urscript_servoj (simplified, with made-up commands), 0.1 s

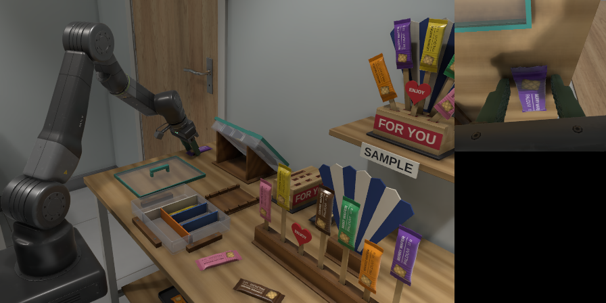R joints -29 42 84 -19 32 38, 643 212 16, 42 4 -91, -9 100 0, 48. Torso joints 300. Base. Camera -69 -975 628, 54 74 -41, 81 -59 1
servoj([-0.5105, 0.7313, 1.4684, -0.3299, 0.5594, 0.6686])
rq_move(144)
set_torso([0.300])
set_base([0.000, 0.000, 0.0000])

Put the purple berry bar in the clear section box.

servoj([-0.5106, 0.7313, 1.4682, -0.3298, 0.5603, 0.6685])
rq_move(179)
